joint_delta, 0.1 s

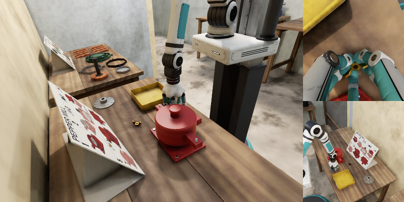R joints -27 36 128 1 16 -74, 409 176 15, 0 0 -100, -17 99 0, 18, tips 0 -10 146, 13 -3 147, 12 16 147, -13 17 147, -13 -4 147. Torso joints 718. Camera 675 816 517, -20 -82 -54, -95 30 -10

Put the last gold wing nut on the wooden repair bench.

R500499500500501500502t500497499i502499499m502501499r499502499l497498499
